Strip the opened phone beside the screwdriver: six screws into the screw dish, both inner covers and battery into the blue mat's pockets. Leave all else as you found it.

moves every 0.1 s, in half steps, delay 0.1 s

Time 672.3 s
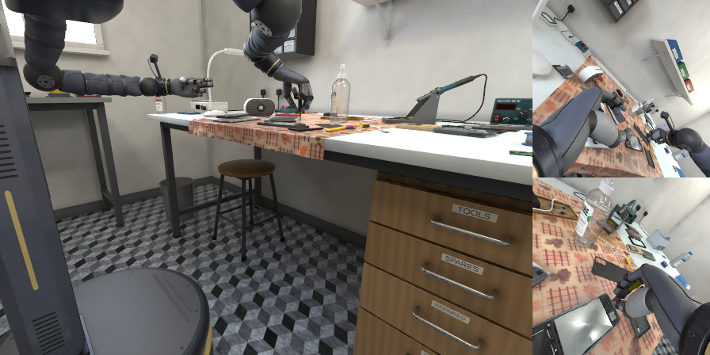C517 R525508473517598502598483493004t515538623i524557625m506556624r490541562l479540556e504459394 L441486520585500447447500415035t515478624i524428625m506428625r490460566l478461559e330483471

R502518494497484501500m500494498l500500498
R503518495498480503500m500495498r500501497l500500498
R503518495498476503500
R502518494499472502500t503518493r500501498l500501498
R502518494499470502500
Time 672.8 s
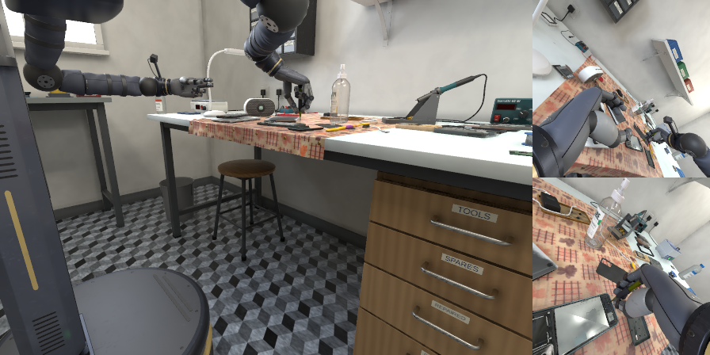C517 R525508473517599504598483510003t515538624i524557625m505555624r490541558l479540553e507458389 L441486520585500447447500415035t515478624i524428625m506428625r490460566l478461559e330483471

R502518494497466501500m500496498r499501498e518488464
R502518494497466501500e519484463
R502518494499466502500
R504518493499464502500
R504518493499464502500
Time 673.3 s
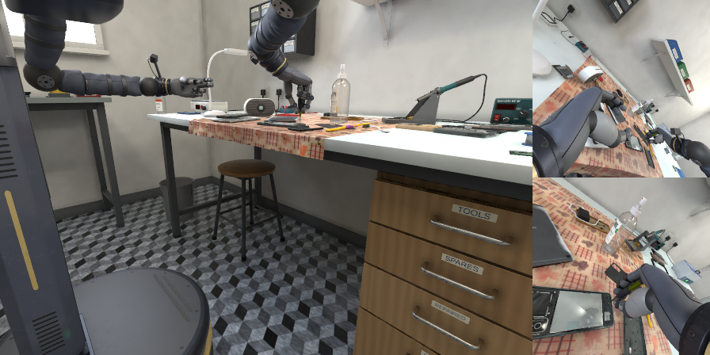C517 R525508473515598509590482540003t515538624i524557625m505555624r490542556l478541551e511455379 L441486520585500447447500415035t515478624i524428625m506428625r490460566l478461559e330483471

R503518495497466501500
R503518495497466501500
R504518493499466502500
R504518493499464502500
R503518495497464501500
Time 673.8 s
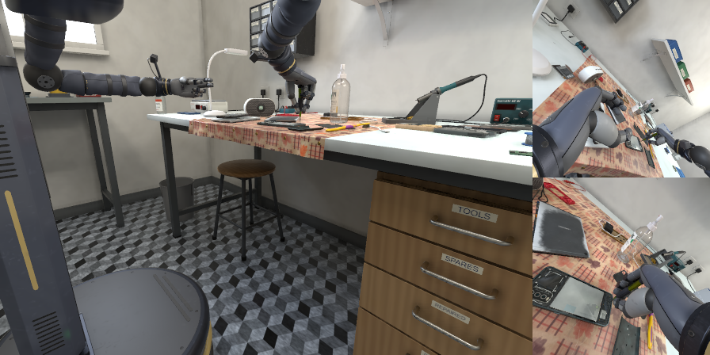C517 R525508472512598514572482567003t515538624i524557625m505555623r490542556l478541551e515450370 L441486520585500447447500415035t515478624i524428625m506428625r490460566l478461559e330483471

R505518496496466502500e513474484
R505518496496466502500e513472487
R503518495497466501500e511476490
R503518495499466502500
R503518495499464502500
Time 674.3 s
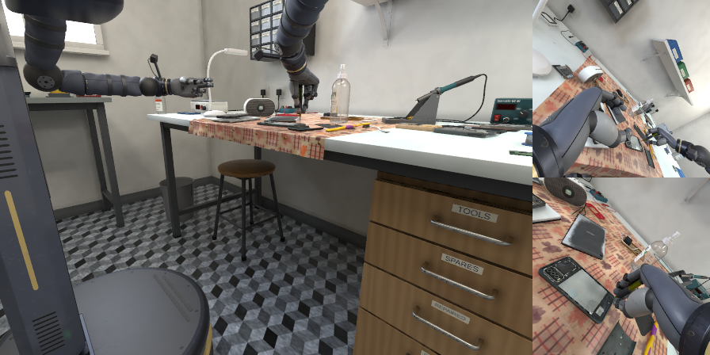C517 R525508472507598516546483587003t515538624i524557625m505555623r490542556l478541551e518443366 L441486520585500447447500415035t515478624i524428625m506428625r490460566l478461559e330483471

R503518495497464501500
R502520497496466502500i497489496m500497499r500501500l500501500
R502520497498468503500
R500520496499474502500
R503518495497480501500
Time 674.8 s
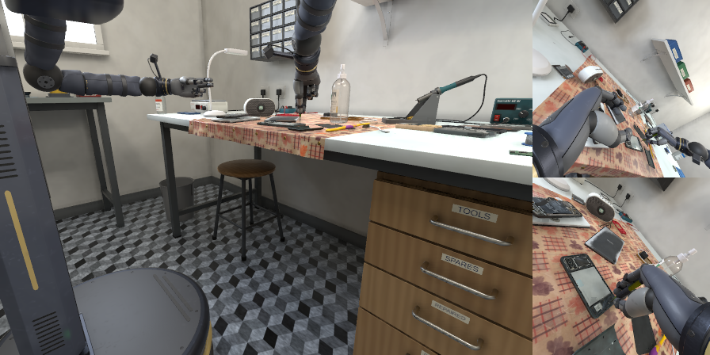C517 R526508472501598518516483597003t515538624i523557625m505555624r490543556l478542551e522431368 L441486519585500447447500415035t515478624i524428625m506428625r490460566l478461559e330483471

R500520496496484502500
R504518498497484501500
R504518498496478500500
R504518498497472501500
R505518496499468502500
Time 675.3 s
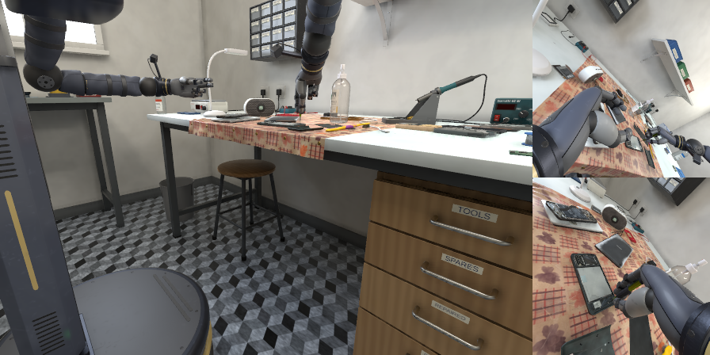C517 R526508472498599517498483599003t515538624i523557625m505555624r490543556l478542551e523425372 L441486520585500447447500415035t515478624i524428625m506428625r490460566l478461559e330483471

R505518496500466500500
R502518497498466499500
R501518498497466501500
R503518499497470501500
R502518497500474500500
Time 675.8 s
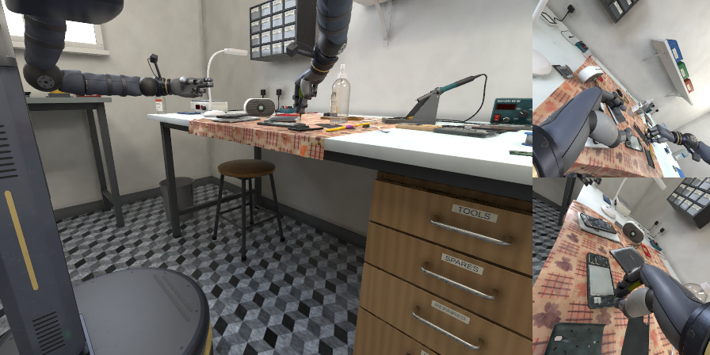C517 R526508472493599515468483593003t515538624i523557625m505555624r490543556l478542551e520438372 L441486520585500447447500415035t515478624i524428625m506428625r490460566l478461559e330483471

R502518497500476500500
R501518498497480501500
R501518498497484501500
R501518498498486499500
hold
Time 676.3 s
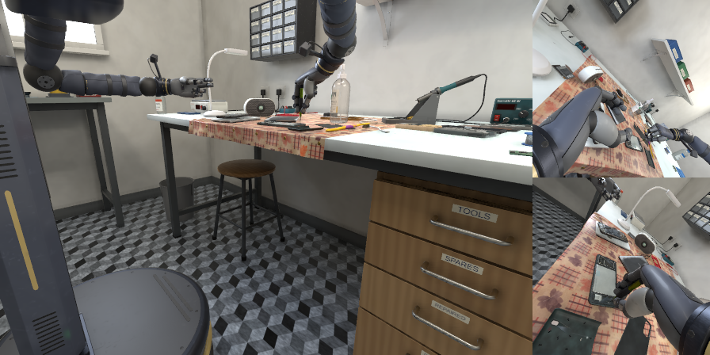C517 R527508472490598514450482585003t515538624i523557625m505555624r490543556l478542551e519440378 L441486520585500447447500415035t515478624i524428625m506428625r490460566l478461559e330483471

R499518497497496501500
Rt501517493i498487495
hold
hold
hold
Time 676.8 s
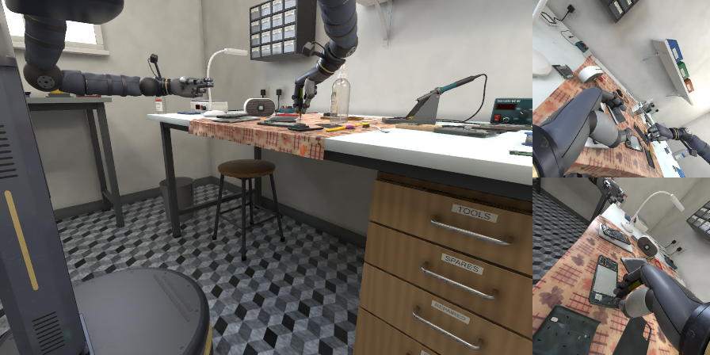C517 R527508472489598514446482583003t514538623i524556625m505555624r490543556l478542551e518441379 L442486520585500447447500415035t515478624i524428625m506428625r490460566l478461559e330483471

Rt502512496i498492497m500498499
Rt501503499i499498499m500499500
Rt501499500i500501500m500501500
Rt501498500i500503500m500502500
Rt500497500i500503500m500503500
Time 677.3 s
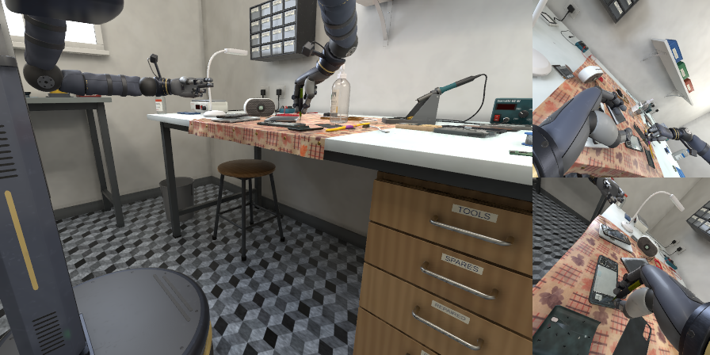C517 R527508472489598514446482583005t514537624i524557625m505556624r490543556l478542551e518441379 L441486519585500447447500415035t515478624i524428625m506428625r490460566l478461559e330483471

Rt500496500i500505500m500505500
Rt501493500i500507500m500508500r500498504l500500503
Rm501506501r500499503l501498505
Ri499503500r500498507l501497504
Rt500498501l501498504
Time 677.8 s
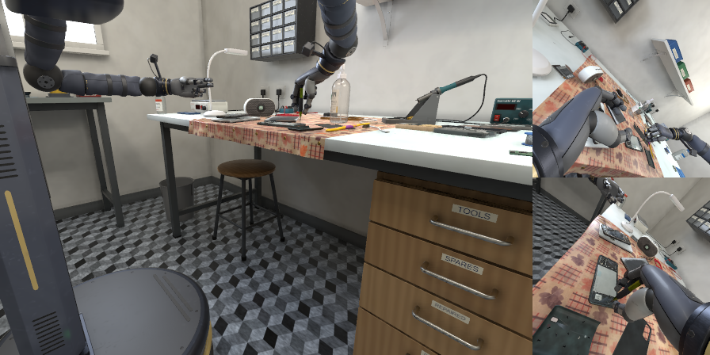C517 R527508472489598514446482583020t515530624i524565625m506564624r490541559l478541554e518441379 L441486520585500447447500415035t515478624i524428625m506428625r490460566l478461559e330483471

R499518497498504499500r500499505l500500503
R499518497498522499500r500500502l500500503
R499518494497538501500r500500502e508488462
R497520493497546501500
R499520494497550501500
